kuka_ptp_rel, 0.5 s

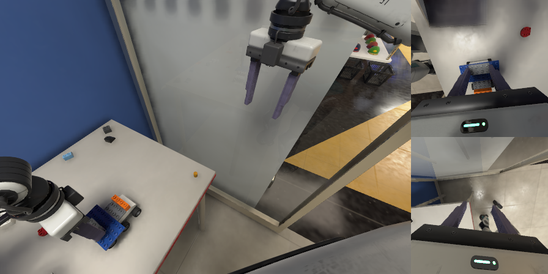R joints 105 51 -83 99 -77 106 -69, 450 -260 308, 0 0 -100, -87 -50 0, 76. L joints 101 61 -121 129 -99 70 22, 337 248 83, 0 0 -100, 71 70 0, 57. Torso joints 398. Base. Head -15 47. Camera 147 -21 566, 66 -18 -73, -26 -97 0

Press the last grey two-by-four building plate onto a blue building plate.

R: PTP_REL {A1 -0.01, A2 -0.10, A3 -0.02, A4 -0.11, A5 -0.02, A6 0.01, A7 -0.01}
L: PTP_REL {A1 -0.56, A2 -0.24, A3 -0.17, A4 -0.38, A5 -0.48, A6 -0.45, A7 0.02}
L: GRIP(46.8)
